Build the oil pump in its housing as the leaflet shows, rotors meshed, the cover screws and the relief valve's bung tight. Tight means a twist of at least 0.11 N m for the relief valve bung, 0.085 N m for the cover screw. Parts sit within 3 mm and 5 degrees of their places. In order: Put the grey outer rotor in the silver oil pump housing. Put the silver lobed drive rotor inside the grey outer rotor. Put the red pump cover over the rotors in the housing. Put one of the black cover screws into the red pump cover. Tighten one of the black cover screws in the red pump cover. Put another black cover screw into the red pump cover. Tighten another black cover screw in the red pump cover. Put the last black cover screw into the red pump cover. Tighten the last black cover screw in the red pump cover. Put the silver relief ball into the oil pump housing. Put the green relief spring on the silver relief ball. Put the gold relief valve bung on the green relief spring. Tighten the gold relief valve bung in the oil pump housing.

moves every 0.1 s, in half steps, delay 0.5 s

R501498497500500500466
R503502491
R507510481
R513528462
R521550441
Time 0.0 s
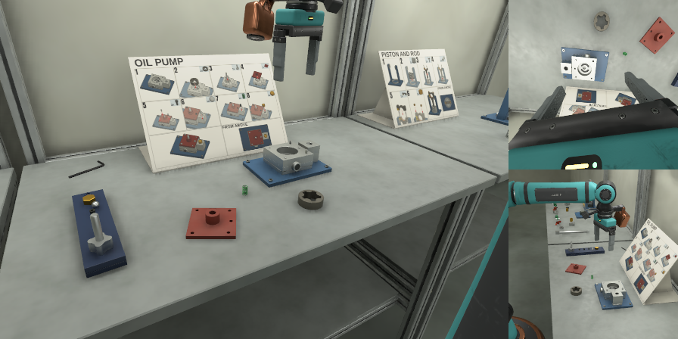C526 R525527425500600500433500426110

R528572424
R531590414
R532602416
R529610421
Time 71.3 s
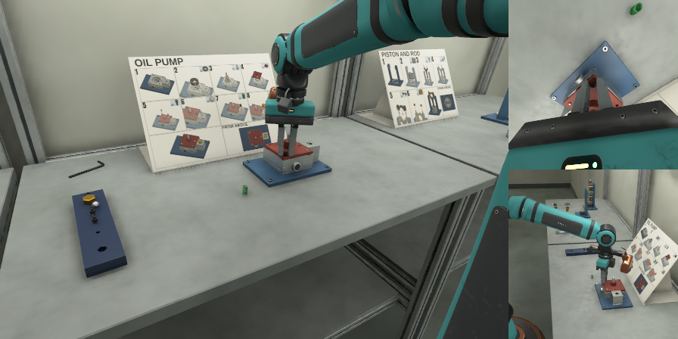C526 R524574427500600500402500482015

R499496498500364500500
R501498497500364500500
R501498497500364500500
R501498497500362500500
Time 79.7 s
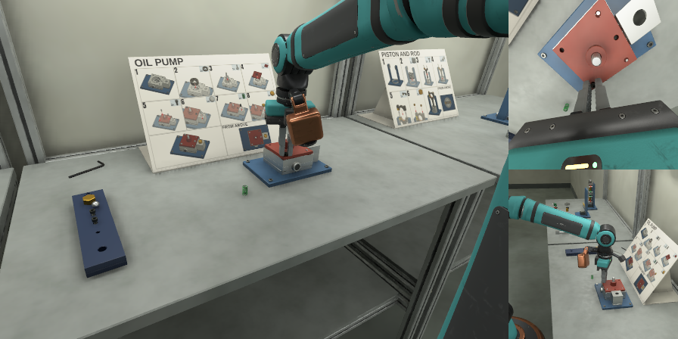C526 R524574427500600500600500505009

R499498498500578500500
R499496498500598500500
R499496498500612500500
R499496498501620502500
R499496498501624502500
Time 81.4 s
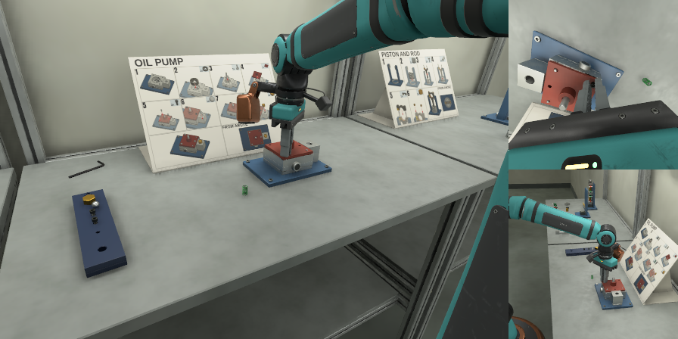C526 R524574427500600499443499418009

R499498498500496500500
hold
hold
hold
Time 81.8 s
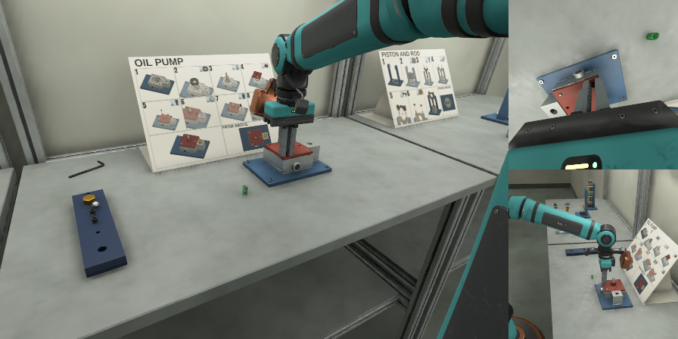C526 R524574427500600499402500479008

hold
R501498497500546500500
R501498497500592500500
R501498497502628499500
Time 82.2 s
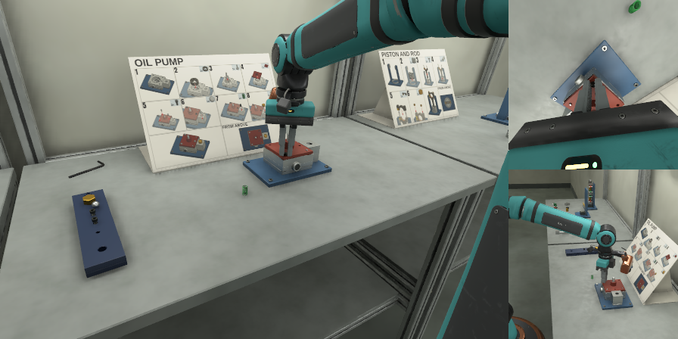C526 R524574427500600499400500491008

R501498497501634497500
R499498498501636497500
R499498498499636498500
R499498498500638500500
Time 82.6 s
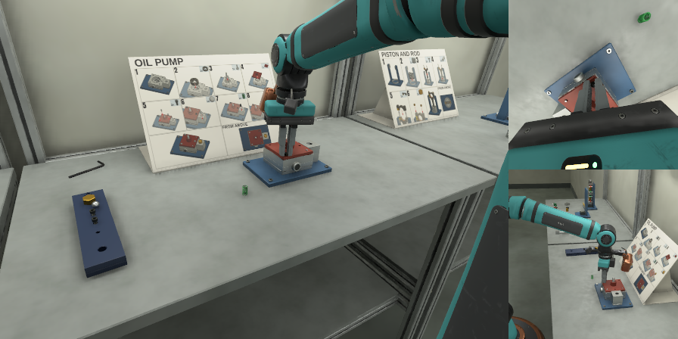C526 R524574427500600499400500499008

R499496498500630500500
R499496498500592500500
R499496498499548498510
R499496498500516500506
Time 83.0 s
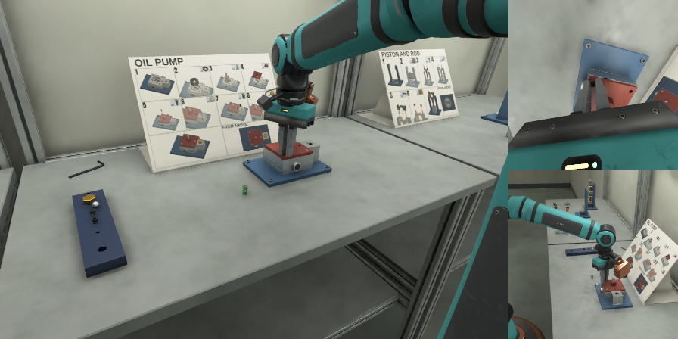C526 R524574427500600500431500572009

hold
hold
hold
hold
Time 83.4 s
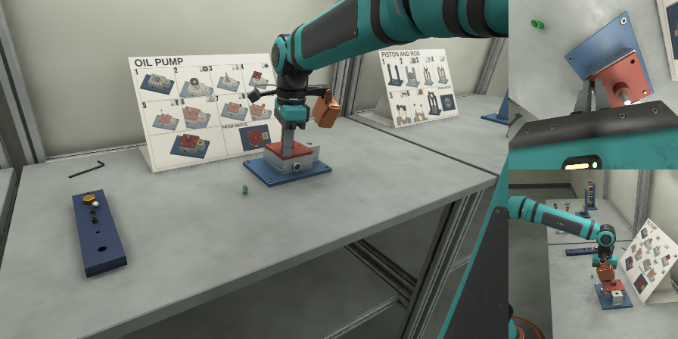C526 R524574427500600500492500600009

R499486496502498499500
R494472494502492499507
R472454478502474499500
R445446461500454500500
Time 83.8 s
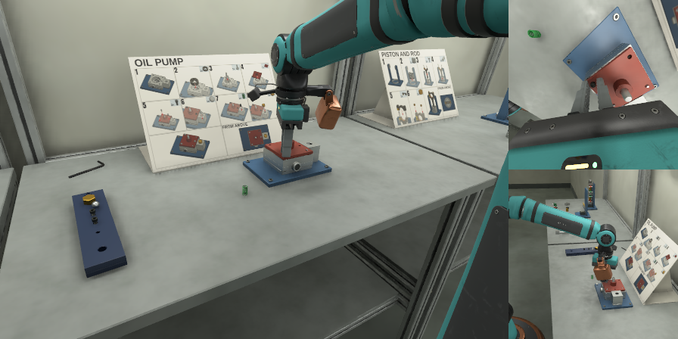C526 R524574427500600500496500600015

R413448440500434500500
R392460425500422500500
R379474419500418500500
R376482414501416502500
R376488414499416503500
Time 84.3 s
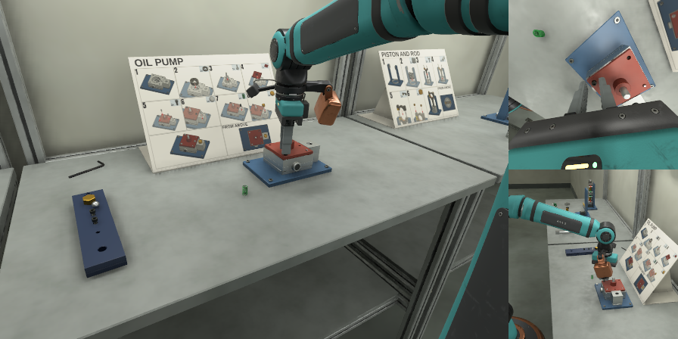C526 R522569426500600500487500599022

R376492414499416503500
R374498414498416501500
R374502414499416503500
R374506414499416503500
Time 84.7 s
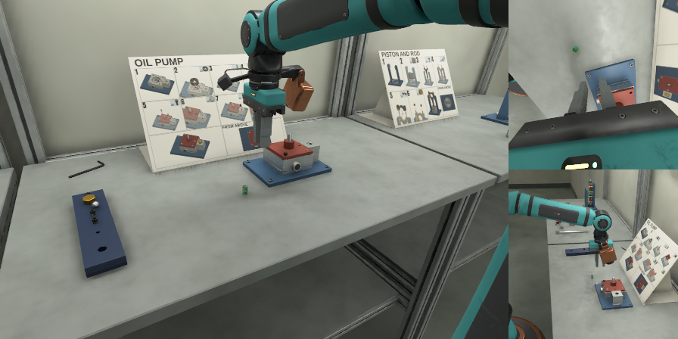C526 R503563414501600501445500583022

R376508414499416503500
R376512414499416503500
R376516414499416503500
R376524416499416503500
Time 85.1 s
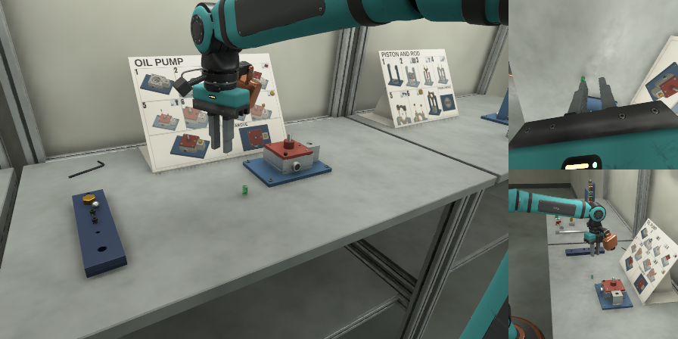C526 R481562399501600501411500546022

R379532417498416501500
R388542425498420501500
R401552433499426503500
R433552454499444503500
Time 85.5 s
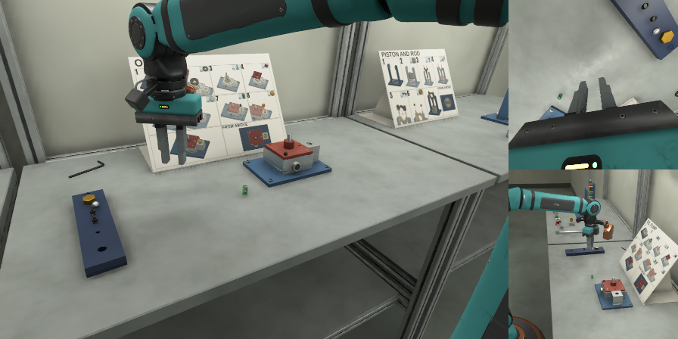C526 R459564385500600501400500496022

R462546472499464503500
R486528490
hold
R502502499
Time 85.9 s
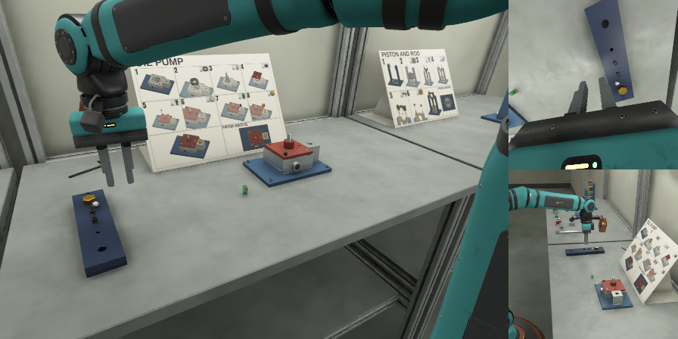C526 R438570371501600500414501449022

hold
hold
hold
hold
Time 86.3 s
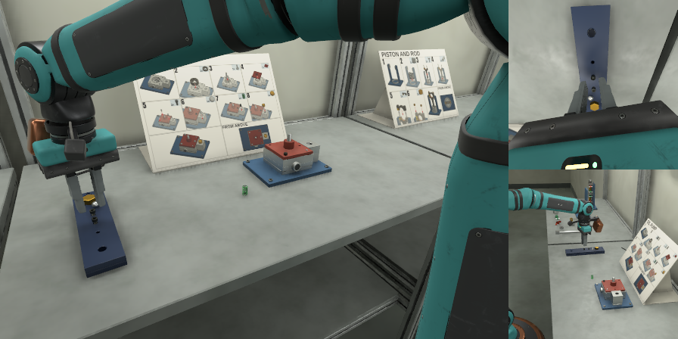C526 R431577366500600500427500432022

R503498501
hold
R504498501
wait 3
R502508499
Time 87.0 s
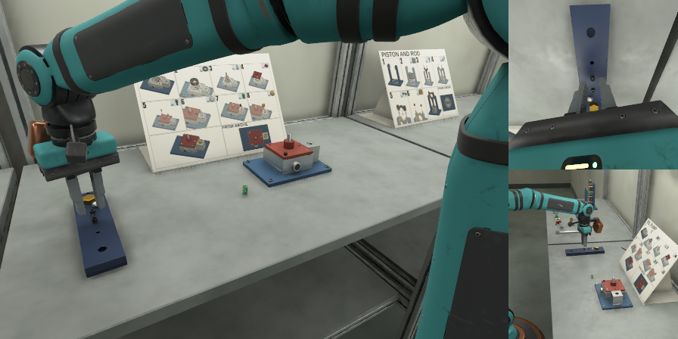C526 R431577367500600500427500432022

R502518499
R502528499
R500530500
R500524500
R502518499
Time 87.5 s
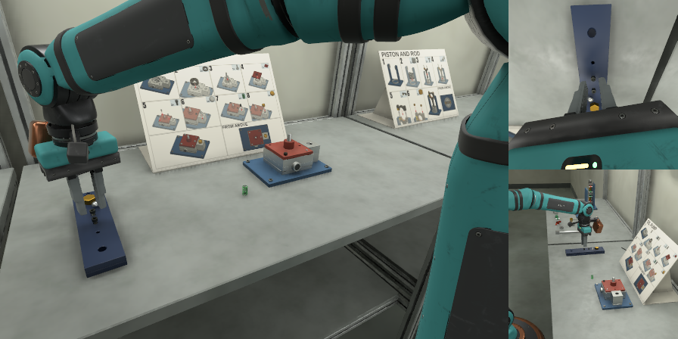C526 R432577367500600500427500432022

hold
hold
hold
R502498499500498500478
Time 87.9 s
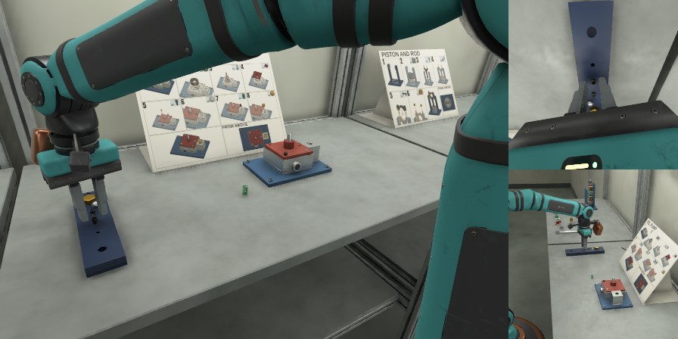C526 R431582367500600500427500432022

hold
hold
hold
hold
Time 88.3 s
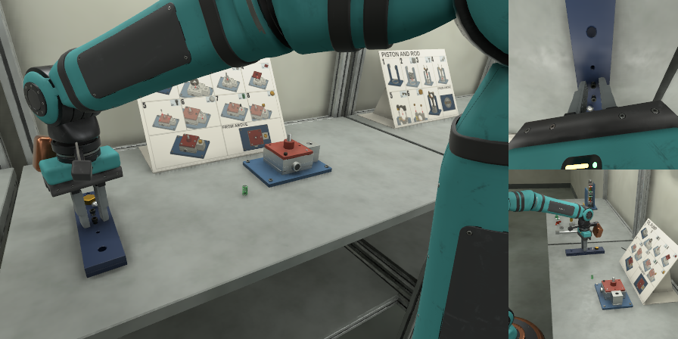C526 R432584367500600500427500432022

hold
R503484501
R508472506
R532460521
R559460540
R591458561500494500500
R611458578500486500500
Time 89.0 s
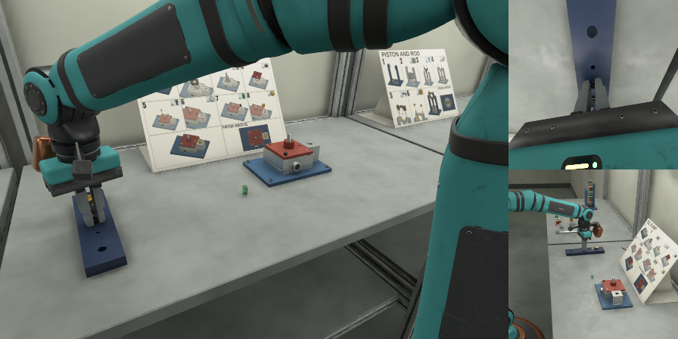C526 R432584367500600500427500431009

R624456584502470499500
R627456587502452499500
R626458584502428499500
R622460580501410497500
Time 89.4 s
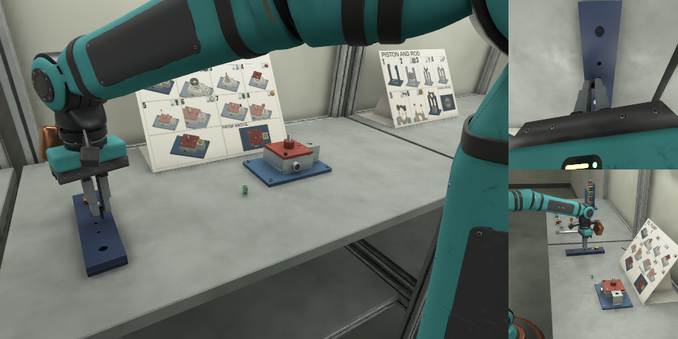C526 R438578371499600500427499431009

R622462579501400497500
R622464580501396497500
R625466582502396499500
R625466582502396499500
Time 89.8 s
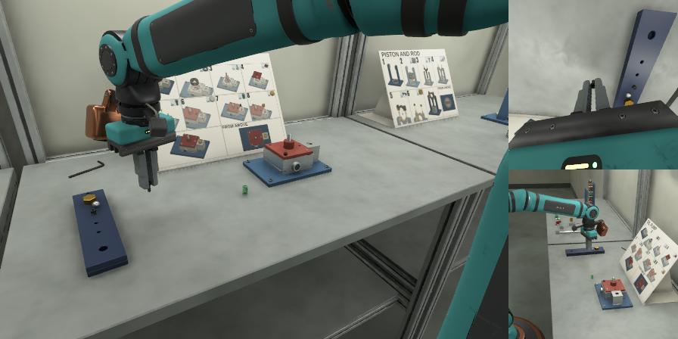C526 R458571385499600499443499418009

R629470580502398499500
R629472582501398497500
R633478586501400497500
R633482587501400497500
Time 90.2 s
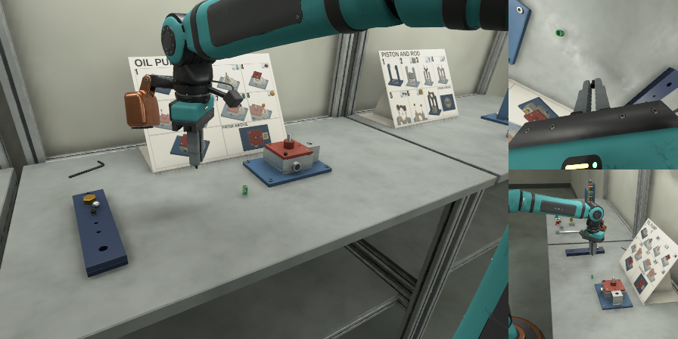C526 R479565399499600499498499400009

R632492590501402497500
R629500595501404497500
R615516597503410497500
R596536602501418497500
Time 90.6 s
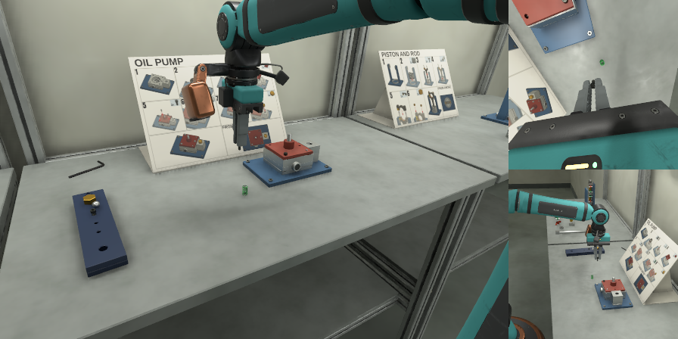C526 R502560413498600499557500418009

R565546586501440497500
R535546562501466497500
R513532534
R502516512
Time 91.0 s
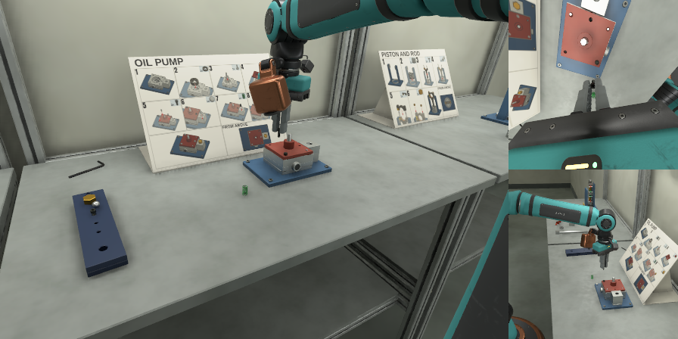C526 R524559429499600499593501463009

hold
hold
hold
hold
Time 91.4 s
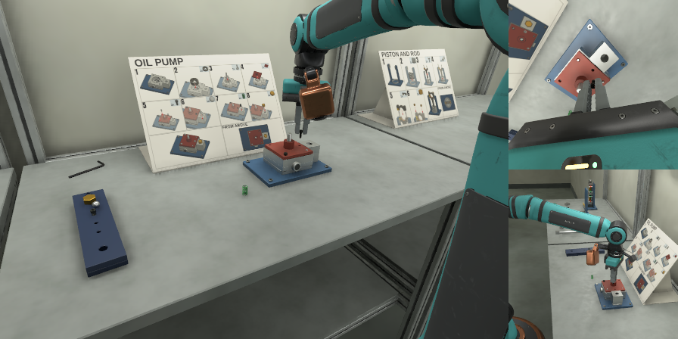C526 R535566443500600499600500495009

hold
R499496496
hold
hold
hold
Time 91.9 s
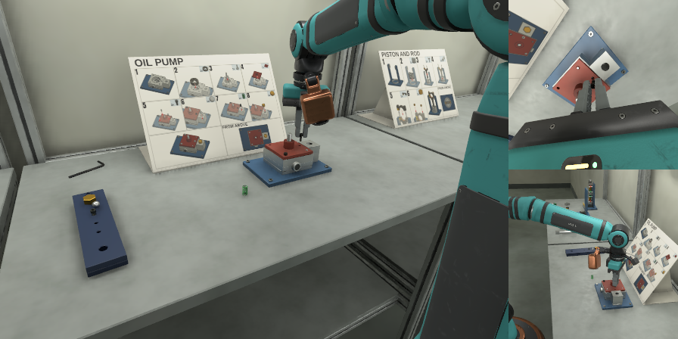C526 R535568444500600500600500496009

R499498498
R499502498
R499506498
R499508496
R501510496
R501508496
R501506497
R499504498
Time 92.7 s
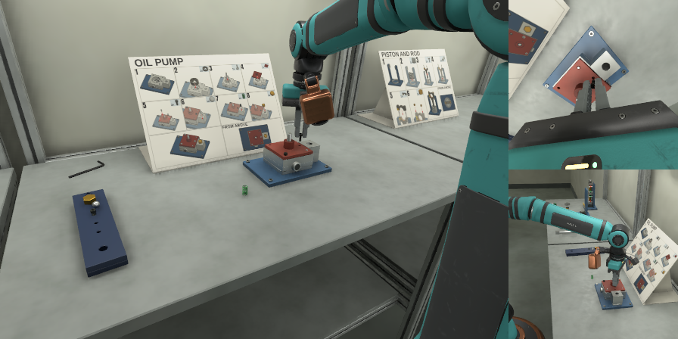C526 R535568444500600500600500496009

R499504498
R499504498
R501504497
R501506497
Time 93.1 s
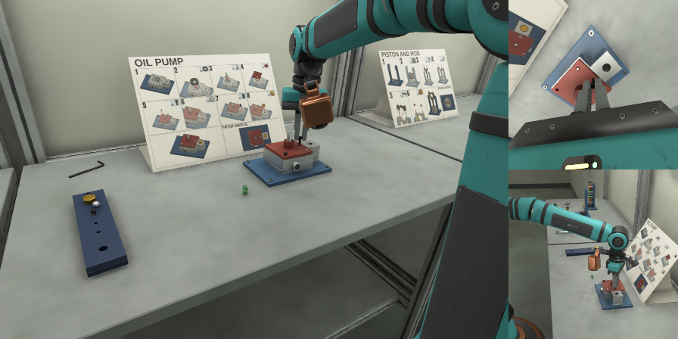C526 R535570444500600500600500496009

R501508497
R499508498
R499506498
hold
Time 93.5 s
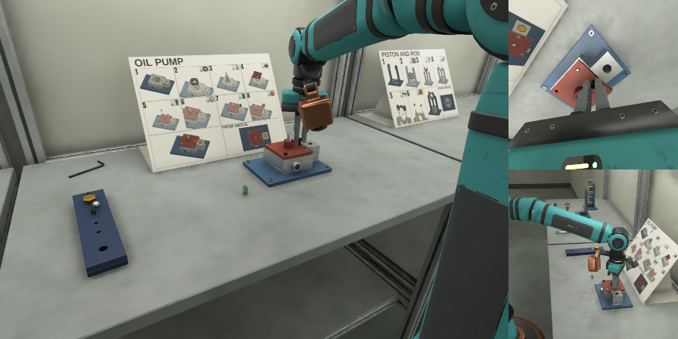C526 R535572444500600500600500496009

hold
hold
hold
hold
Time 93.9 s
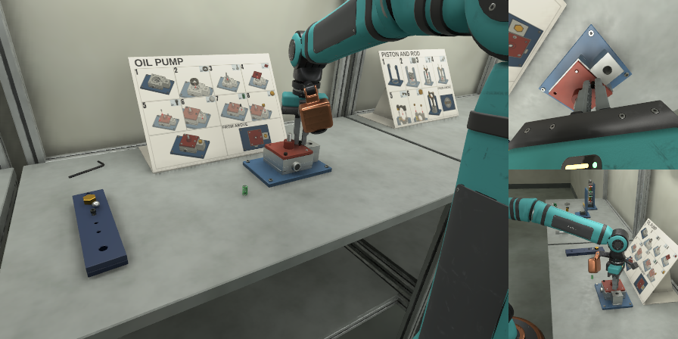C526 R535573444500600500600500496009

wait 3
R499496496500546500500
R499498496500592500500
R499498496500628500500
R499498496500636500500
R499498496500638500500
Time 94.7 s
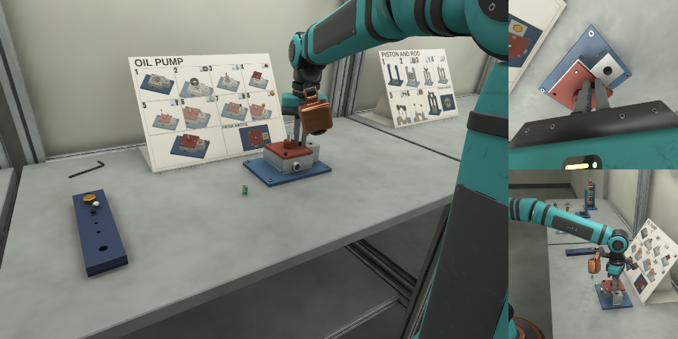C526 R535574444500600500600500496009

R499498496501638502500
R499498496501638502500
R499498498501638502500
R499498498501638502500
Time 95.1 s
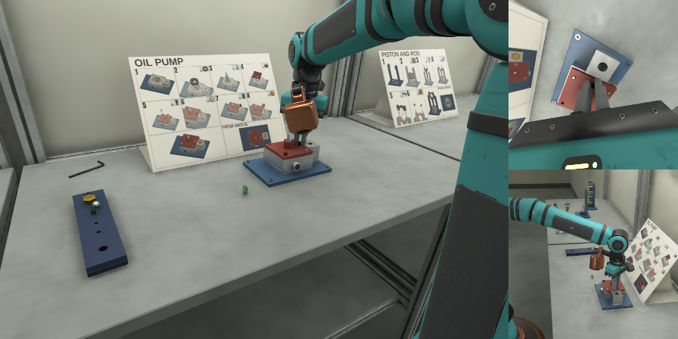C526 R535574444501600500584499446009

R499498498501638502500
R499498498502638499500
R499498498502638499500
R499498498502636499500
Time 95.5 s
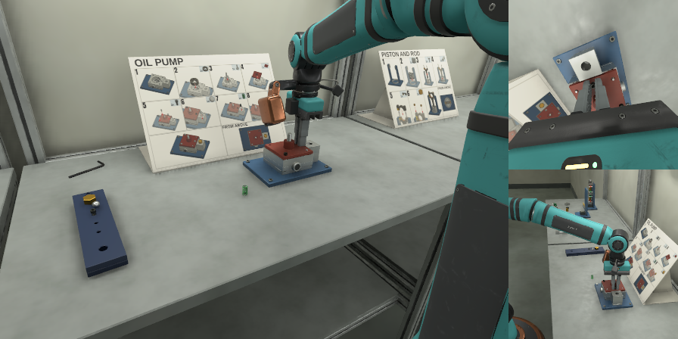C526 R535574444500600500516500401009

R499498498502636499500
R499498498500636500500
R499498498500638500500
R499498498502638499500
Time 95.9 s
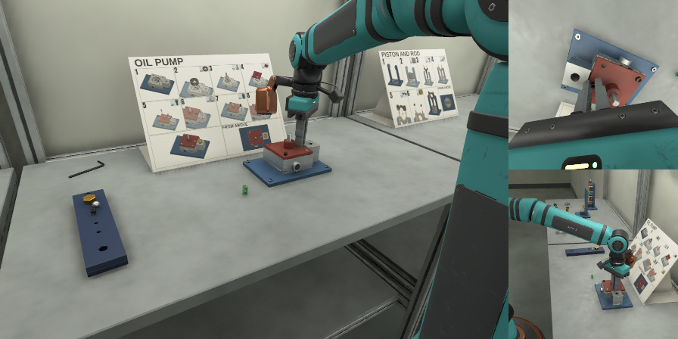C526 R535574444500600499438500422009

R499498498502638499500
R499498498502636499500
R499498498500636500500
R499498498500636500500
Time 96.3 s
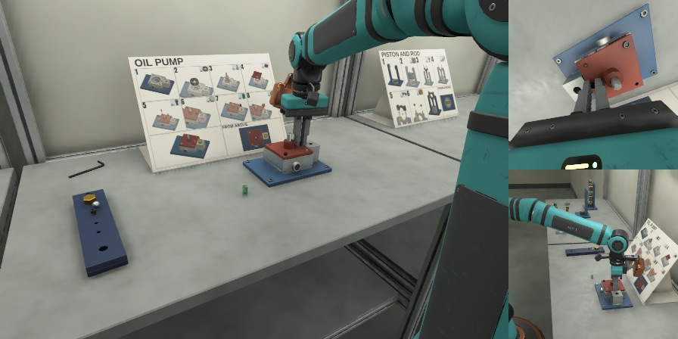C526 R535574444500600500400500493009

R499498498500638500500
R499498498500638500500
R499498498500636500500
R499498498500636500500
